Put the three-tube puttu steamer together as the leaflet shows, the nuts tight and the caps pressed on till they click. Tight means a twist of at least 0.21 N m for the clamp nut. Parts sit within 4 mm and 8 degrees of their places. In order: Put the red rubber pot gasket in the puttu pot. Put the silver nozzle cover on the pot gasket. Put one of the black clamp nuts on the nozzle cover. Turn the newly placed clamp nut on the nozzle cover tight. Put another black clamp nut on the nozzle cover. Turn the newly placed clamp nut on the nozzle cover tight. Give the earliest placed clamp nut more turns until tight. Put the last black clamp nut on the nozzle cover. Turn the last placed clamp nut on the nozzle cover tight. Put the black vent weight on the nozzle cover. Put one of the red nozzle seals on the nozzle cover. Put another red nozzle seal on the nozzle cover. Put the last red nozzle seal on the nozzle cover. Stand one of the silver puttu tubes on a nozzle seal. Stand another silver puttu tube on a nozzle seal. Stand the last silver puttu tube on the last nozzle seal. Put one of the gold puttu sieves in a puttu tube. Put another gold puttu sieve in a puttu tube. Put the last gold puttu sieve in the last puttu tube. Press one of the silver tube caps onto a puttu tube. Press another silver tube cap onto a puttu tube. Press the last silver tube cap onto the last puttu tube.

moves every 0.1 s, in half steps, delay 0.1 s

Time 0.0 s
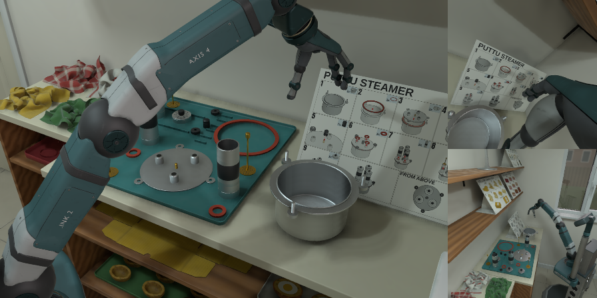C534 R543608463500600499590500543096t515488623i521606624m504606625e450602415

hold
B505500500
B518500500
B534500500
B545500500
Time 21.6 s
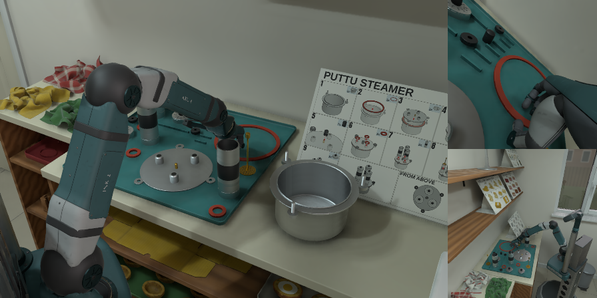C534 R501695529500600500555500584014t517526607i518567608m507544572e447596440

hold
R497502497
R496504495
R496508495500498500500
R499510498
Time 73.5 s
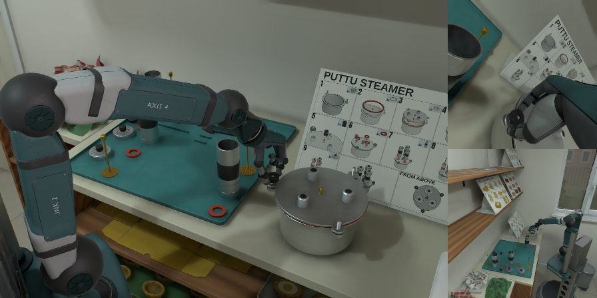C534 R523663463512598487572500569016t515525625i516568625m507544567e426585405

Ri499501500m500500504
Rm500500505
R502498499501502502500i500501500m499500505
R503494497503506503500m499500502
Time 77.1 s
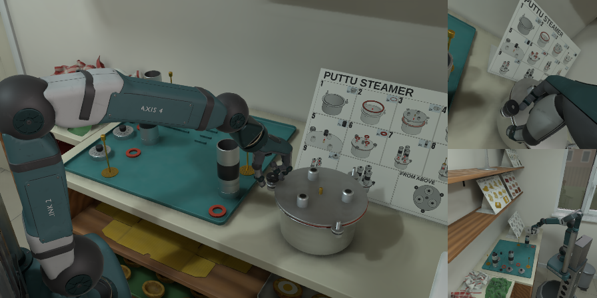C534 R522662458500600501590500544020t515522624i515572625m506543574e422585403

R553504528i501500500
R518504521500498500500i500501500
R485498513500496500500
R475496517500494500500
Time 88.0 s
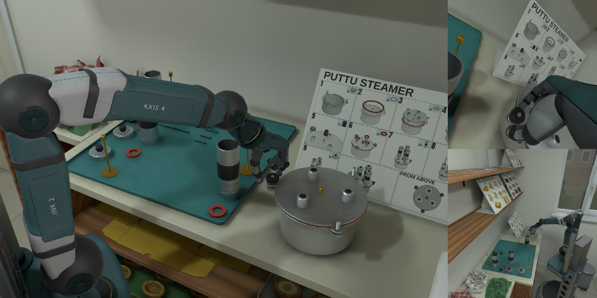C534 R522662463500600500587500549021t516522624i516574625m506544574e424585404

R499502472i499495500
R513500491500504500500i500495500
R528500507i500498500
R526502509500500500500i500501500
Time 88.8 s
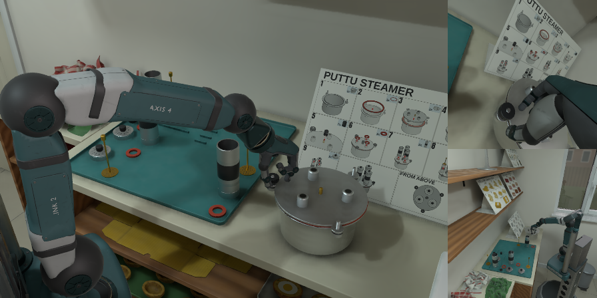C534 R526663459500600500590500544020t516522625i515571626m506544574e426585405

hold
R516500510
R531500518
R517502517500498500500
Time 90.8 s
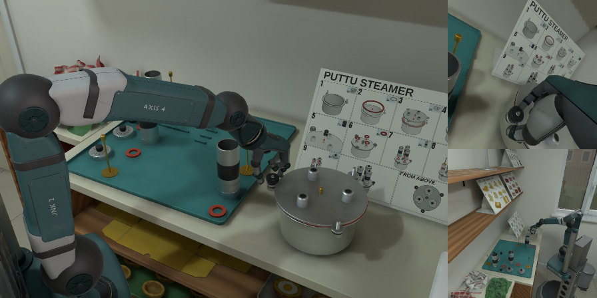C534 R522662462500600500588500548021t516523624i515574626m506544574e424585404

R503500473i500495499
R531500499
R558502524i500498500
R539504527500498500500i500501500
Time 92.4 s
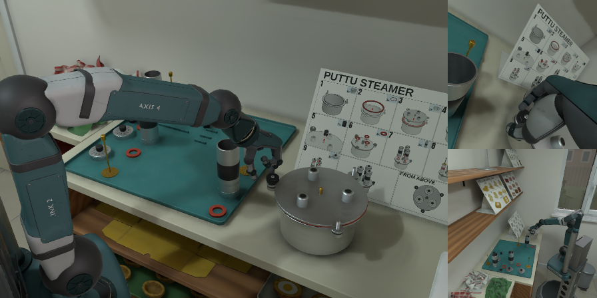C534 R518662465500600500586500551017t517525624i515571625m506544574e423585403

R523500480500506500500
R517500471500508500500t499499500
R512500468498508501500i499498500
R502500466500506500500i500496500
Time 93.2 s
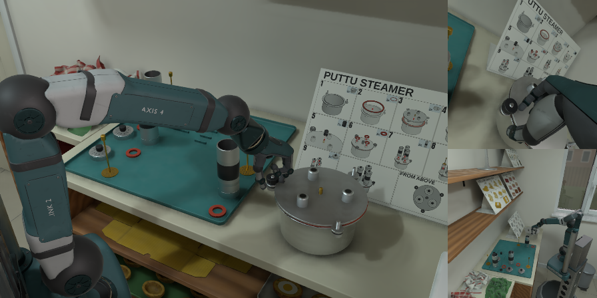C534 R524663458500600500590500544019t515523624i515570625m506543574e423585403

Ri500501500
hold
R502500499
R503496500t500497500i500503500
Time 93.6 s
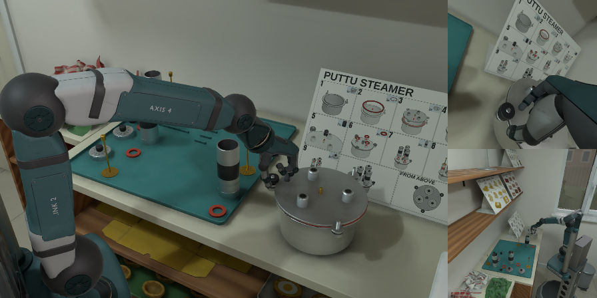C534 R526663459500600500590500544019t515523624i515571625m506544574e426585405

R500472500
R498448504500498500500
R491434524499492498500
R485436550496482498500
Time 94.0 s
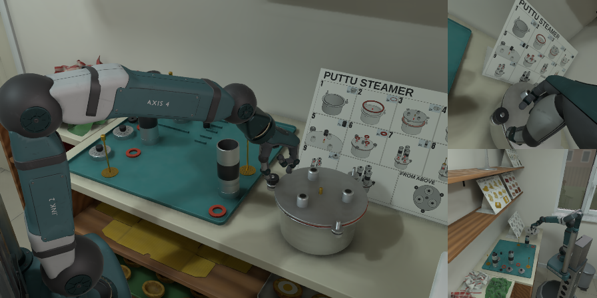C534 R526656459500600500589500545023t515520624i515574625m506544574e425585404

R476460579496474498500
R471488600495468497500
R466506610496464495500
R463512615496464495500
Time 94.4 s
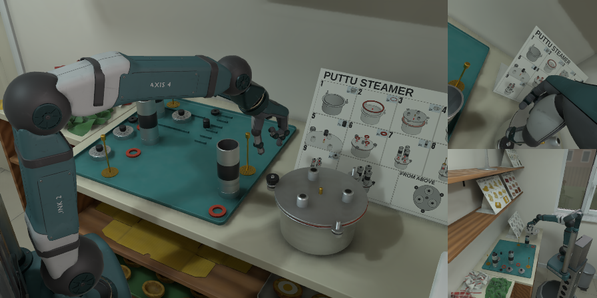C534 R522649473502600497581500559024t515520624i515574625m506544574e427585406

R461514617496466495500
R461516617496466495500
R461518614498468494500
R461520614498468494500
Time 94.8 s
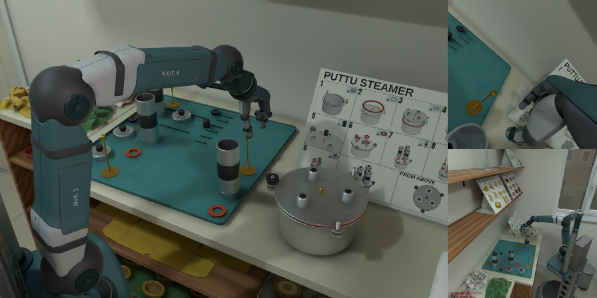C534 R516651495507600494563501577024t515520624i515574625m506544574e434586413

R461524614498470494500
R461526614498472494500
R462528611499472493500
R462532611499474493500
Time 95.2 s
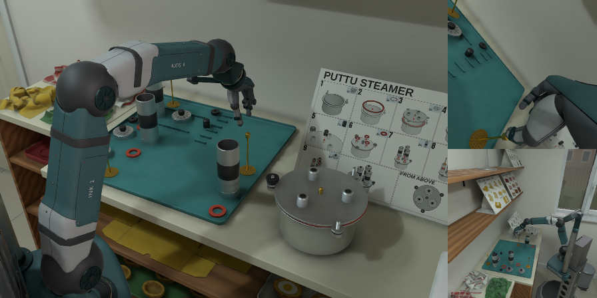C534 R508656521513599493543501590024t515520624i515574625m506544574e440589425

R463534610499474493500
R463536610499476493500
R463540607500476494500
R464542604502478493500
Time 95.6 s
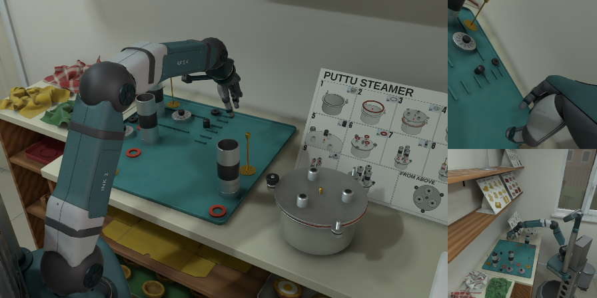C534 R503662540518598494528501596024t515520624i515574625m506544574e445595439

R464544604502478493500
R465544603502480493500
R466546604500480494500
R466546604502480493500
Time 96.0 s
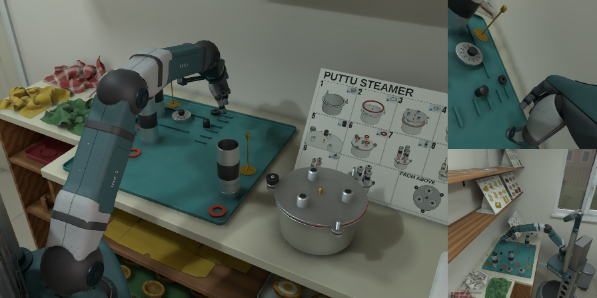C534 R495672564524597497511501599024t515520624i515574625m506544574e447606455

R467546601502482493500
R468542594502484493500
R475536578502486493500
R481526557502490496500
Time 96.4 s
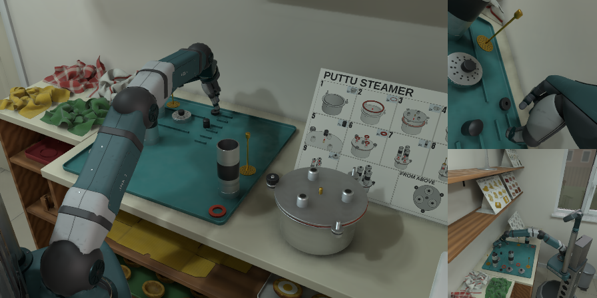C534 R490679583528596500499501600024t515520624i515574625m506544574e448623471

R488514532
R495506512502498499500
hold
hold
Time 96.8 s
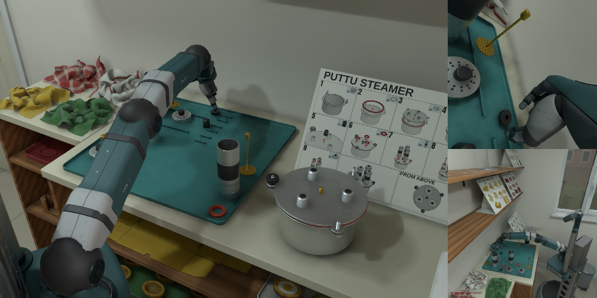C534 R487683590530595501495500600024t515520624i515574625m506544574e449634477

R500500500502494496500
R500500503502488490500
R498500504502486487500
R498500504501488489500
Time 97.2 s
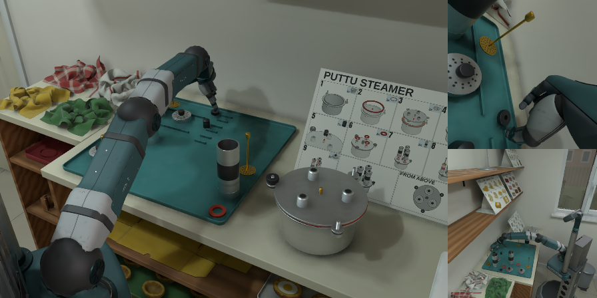C534 R487683591534594504489500599024t515520624i515574625m506544574e448633477

hold
hold
hold
R500518500
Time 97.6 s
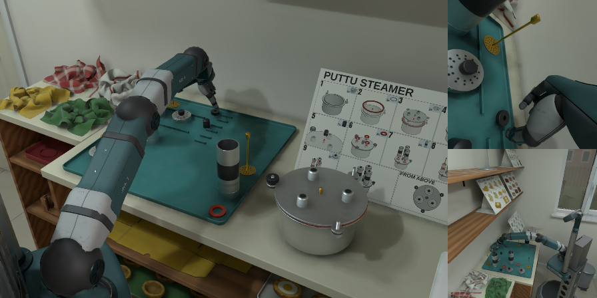C534 R487683591538592506485500599024t515520624i515574625m506544574e448632476

R500536500
R500544500
R500536500502500499500
R500520500
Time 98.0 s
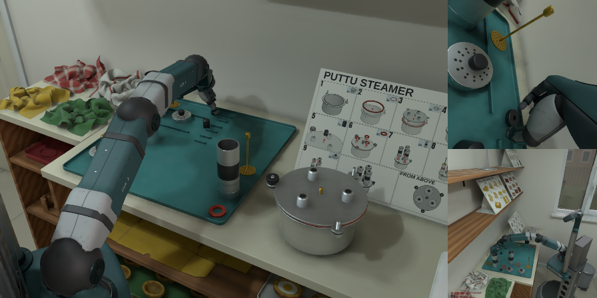C534 R487689592538593506485500599024t515520624i515574625m506544574e448633477

R500508500
R499500498500500500500
hold
R500498500
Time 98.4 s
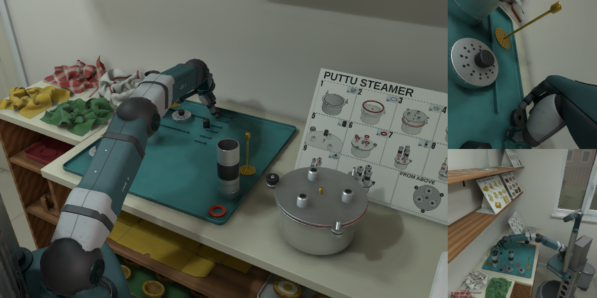C534 R487692591538592506485500599024t515520624i515574625m506544574e448633477

hold
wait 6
R502500499t500505500i500495500
hold
Rt500505500i500495500
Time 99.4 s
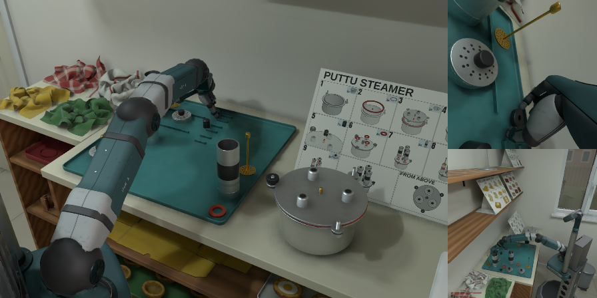C534 R487692592538592506485500599023t515520624i515574625m506544574e448633477

Rt500504500i500495500
Rt500504500i500495500
Rt500504500i500495500
Rt500500499i500498500
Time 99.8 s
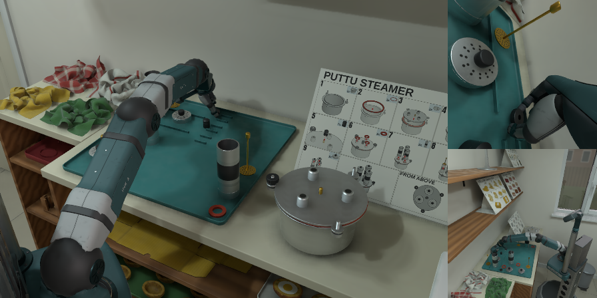C534 R487692591538592506485500599013t515527624i515567626m506544574e448633477

Rt500504499i500495499m500500499
Rt501508498i501491497m500500497
Rt501510498i502490497
R500486500m500500497
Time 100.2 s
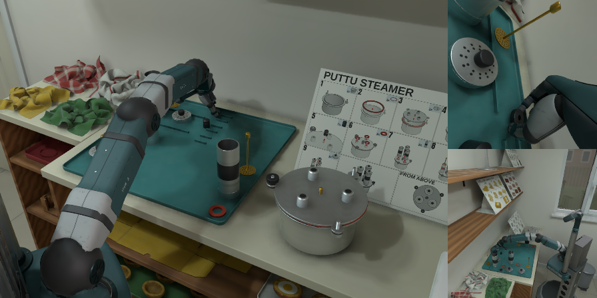C534 R487692591538592506485500599012t515527624i515565625m507544573e448633477

R500466500t501511498i501491498m500500497
R502438496m500500497
R503416492m500500497
R510408472500502500500
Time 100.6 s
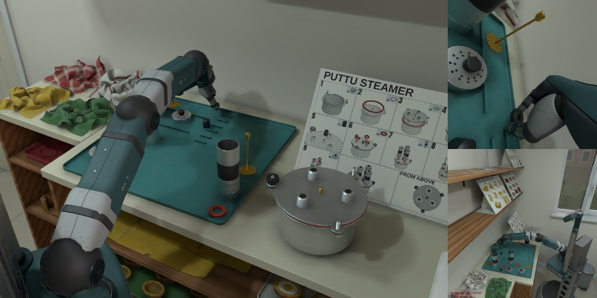C534 R488683591538592506485500599011t515528624i515565625m507544569e448631476

R522418443500506500500m500500497
R532434418500510500500
R537452406498510501500m500500497
R540466401498512501500
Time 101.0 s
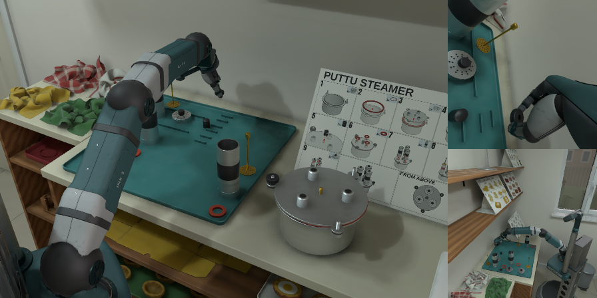C534 R492667578538592505490499599011t515528624i515565625m507544565e447618467

R542474396498512501500
R545476394498514501500m500501499
R545478397498514501500
R545478397497514500500
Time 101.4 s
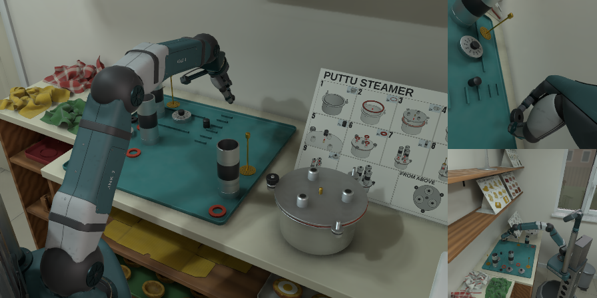C534 R501661557538592501499499600012t515528624i515565625m507544563e446602451

R544476395499514498500
R545476394500516500500
R546478395498518501500
R548482394498518501500
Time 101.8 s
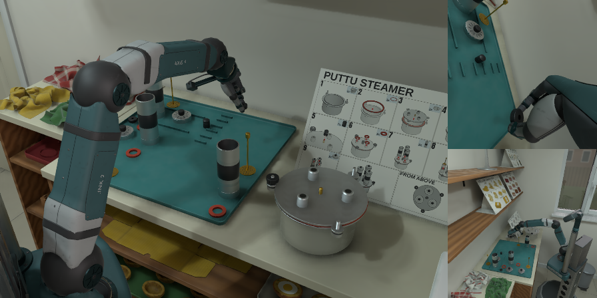C534 R509657535538592498510499600012t515528624i515565625m507545563e443593436

R548484394497518500500
R547484392497518500500
R548486394498520501500
R548488391498522501500
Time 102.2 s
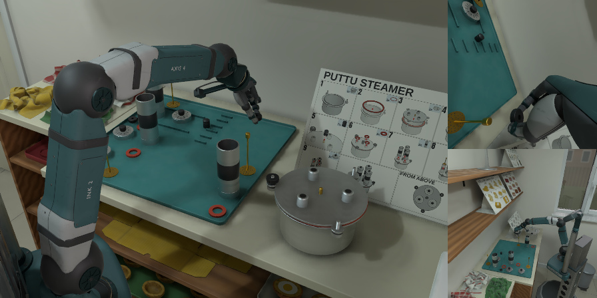C534 R518653514538592492523499597012t515528624i515565625m507545563e440589423

R548490391498522501500
R548494391499522498500
R550496390499522498500
R550498390497524500500
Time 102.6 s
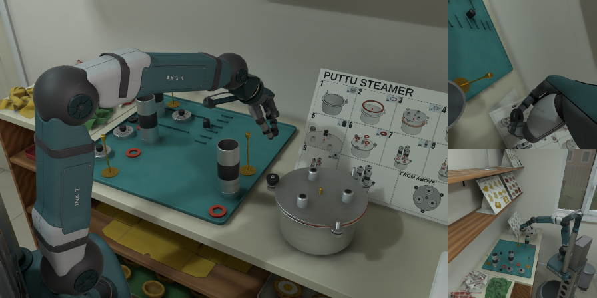C534 R526652492536592487538499593012t515528624i515565625m507545563e435586414

R550498390498524501500
R550500390498524501500
R550502390499526498500
R551502389499526498500
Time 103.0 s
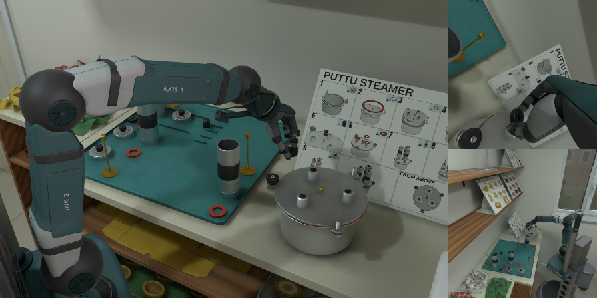C534 R535652470532593480553500585012t515528624i515565625m507545563e432585409

R550502387499526498500
R550502387498526501500
R550502387498526501500
R548504388499526498500
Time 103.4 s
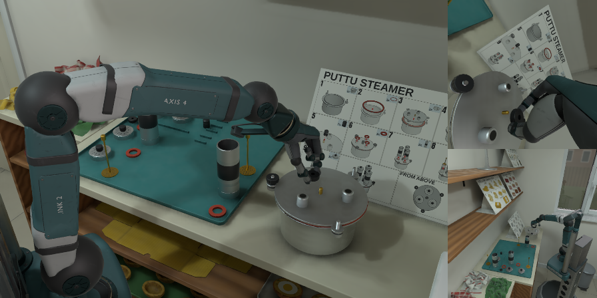C534 R544652447528593475568500573012t515528624i515565625m507545563e431585407

R547508390499524498500
R539516408499520498500
R528528438498514501500
R515528466
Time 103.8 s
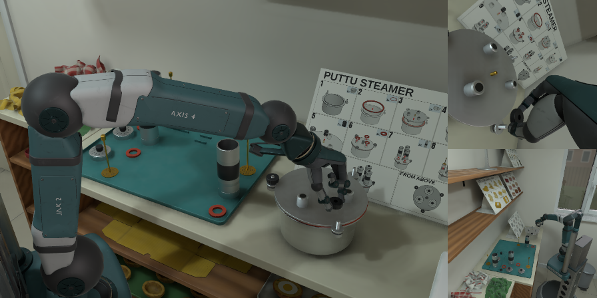C534 R551654430524592471578499563012t515528624i515565625m507545563e434585406

R508516485499502498500
hold
hold
hold
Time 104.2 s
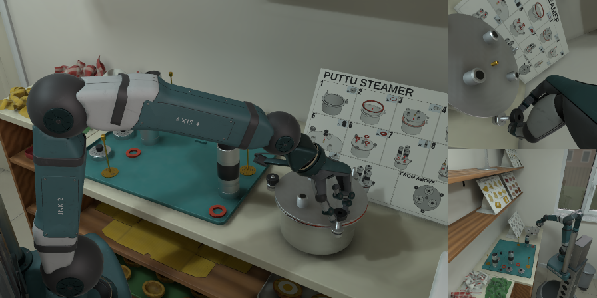C534 R553658426524592470580499560012t515528624i515565625m507545563e436586406

hold
R500504497
R502510499
R500514500
R500514500
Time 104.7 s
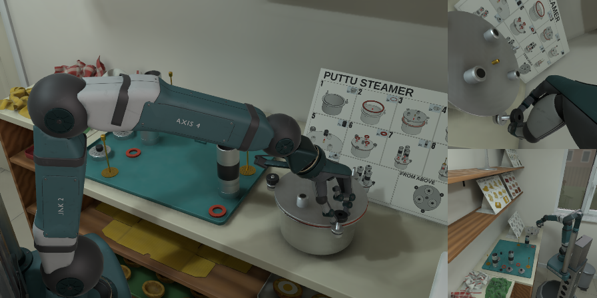C534 R553659425524592470580499560012t515528624i515565625m507545563e436586406

hold
hold
hold
hold
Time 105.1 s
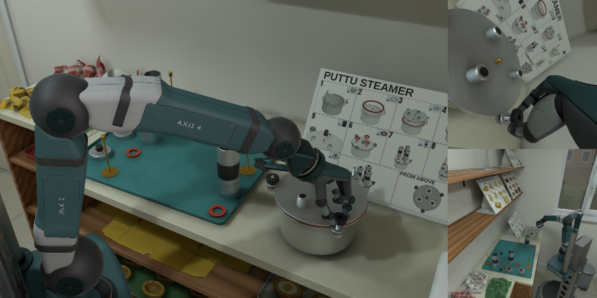C534 R553661425524592470580499560012t515528624i515565625m507545563e437586406

R500504500
R500510500
R500512500
R500510500
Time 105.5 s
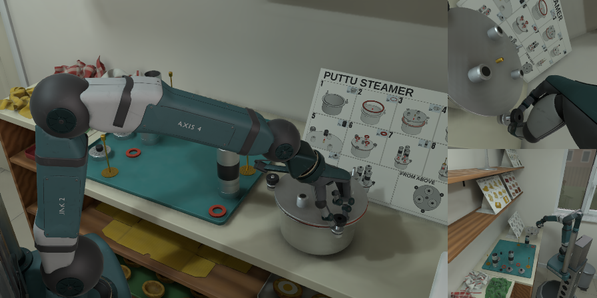C534 R553662425524592470580499560012t515528624i515565625m507545563e437586406

R500506500
hold
Rt499510497
R500500500
Rt499507498i501492498
Rt500502500i500497500
Rt501499500i500501500
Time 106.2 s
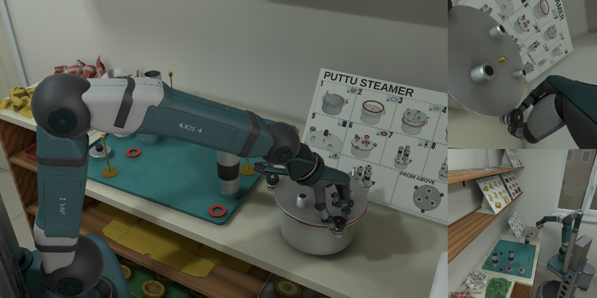C534 R553663425524592470580499560013t515527624i515565626m507545563e437586406

Rt500497500i500503500
Rt500495500i500505500
Rt500496500i500504500
Rt500498500i500503500m500499504
Rm500499507
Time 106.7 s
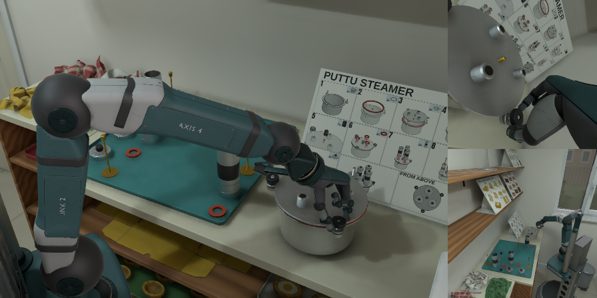C534 R553663425524592470580499560020t515522624i515570626m507545563e437586406

R500500500501502502500m500499507
R502496499503506503500m500500506
R503492497507510505500m499500504
R504492499511514506500
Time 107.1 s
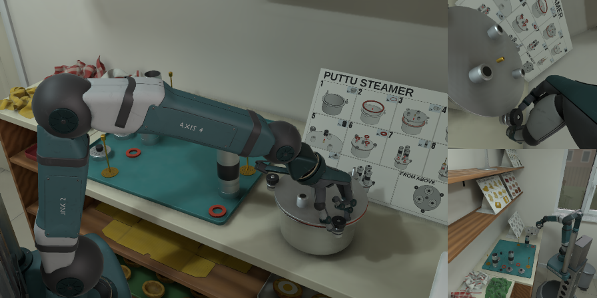C534 R553663425521593471581500558020t515522624i515571626m507543572e437586406

R503496500512516508500m500500502
R502498499512518508500
R502498496512518508500
R502500496512518508500
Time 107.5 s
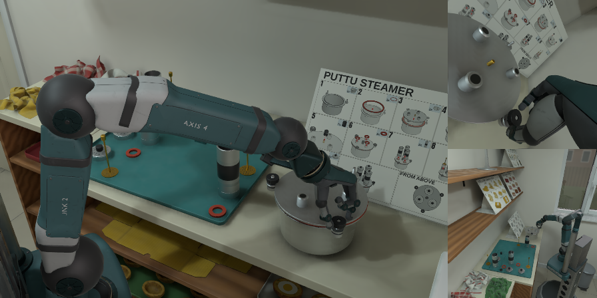C534 R553662425513596477588499548020t515522624i515572626m506543574e439586406

R502500499514518507500
R502500499514520507500
R503500497512520505500
R502500496512520505500
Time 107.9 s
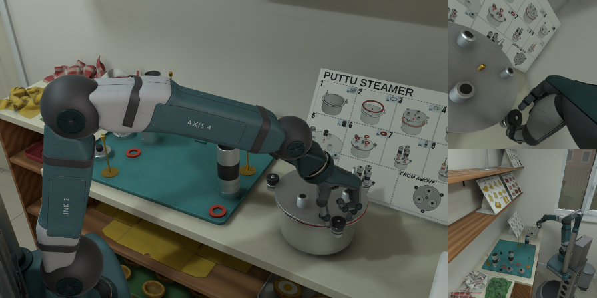C534 R553662425506599484593500537020t515522624i515572626m507543574e440586406

R500498497514520504500
R500498497513520502500
R502500496513518502500
R502500496511516504500
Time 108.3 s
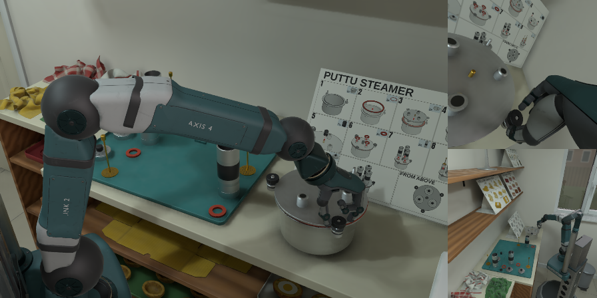C534 R554662425502600494598500522020t515522624i515572626m507543574e441587406

R500500494510516502500
R503500479506514500500
R508500466503510500500
R523500475500506500500
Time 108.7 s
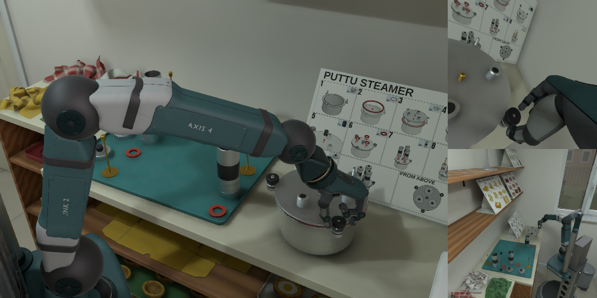C534 R554662422500600500599500511020t515522624i515572626m507543574e441587406

R534500494
R519502507500498500500
R496500514500496500500
R483500520500494500500t501501500
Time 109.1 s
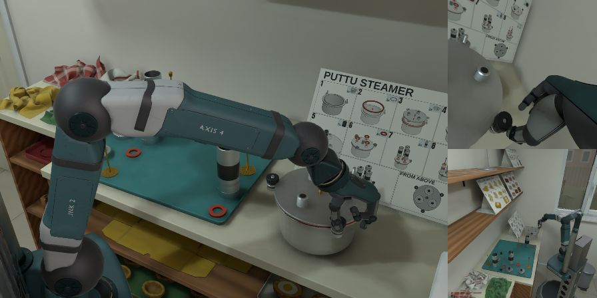C534 R559662421500600500600500510021t514522624i515572626m507543574e445587406

R487500527500494500500
R495500531500494500500t505501500
R501500531500494500500
R509500529t507506500
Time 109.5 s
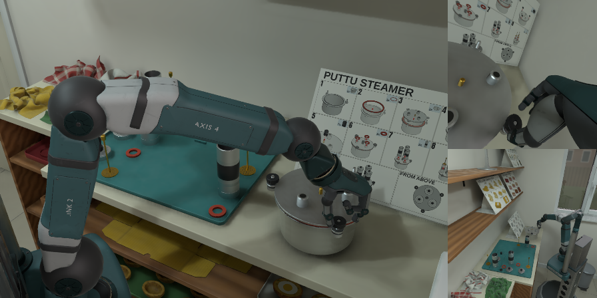C534 R556662426500600500599500514025t512517624i515572626m507543574e443587406

R508500525502496499500t505508500
R475500511t503509499
R441498496t501508499
R454496487500502500500t498501500
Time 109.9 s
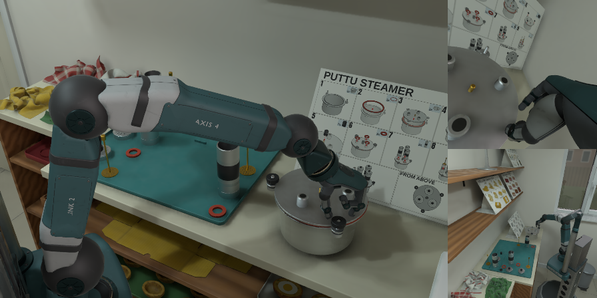C534 R555662430500600500599500517019t518523625i515572626m507543574e443587407

R494498484t497498500
R517504480500504503500t497497500
R513502473500506500500
R504498468500508500500
